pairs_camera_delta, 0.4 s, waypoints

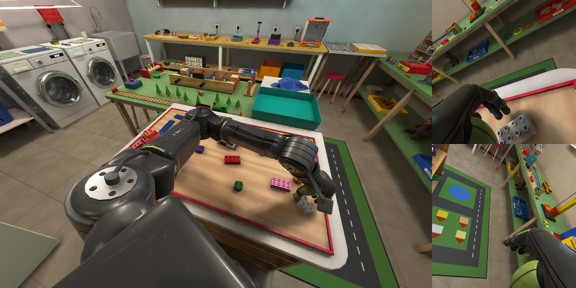R 567 281 45, 0 71 71, 70 -50 50, 96, tips 15 -12 123, 21 106 124, 4 106 125, -13 107 122, -28 104 102. L 283 169 447, 0 70 71, -100 3 -3, 46, tips 15 -16 124, 24 -77 126, 6 -77 125, -10 -41 66, -22 -39 59. Base. Head 44 45. Camera 485, 0 -71 -71

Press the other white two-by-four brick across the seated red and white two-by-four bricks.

R: position x=+0 y=+0 z=+0 rotation rx=+0.0 ry=+0.0 rz=+0.0 | L: position x=+1 y=+12 z=+11 grip=-14 thumb thumb_x=+0 thumb_y=-7 thumb_z=+0 index index_x=+0 index_y=+9 index_z=+0 middle middle_x=+0 middle_y=+8 middle_z=+0 ring ring_x=+0 ring_y=+0 ring_z=+0 little little_x=+1 little_y=+0 little_z=-1 | base forward=+0 left=+0 turn_left=+0.0
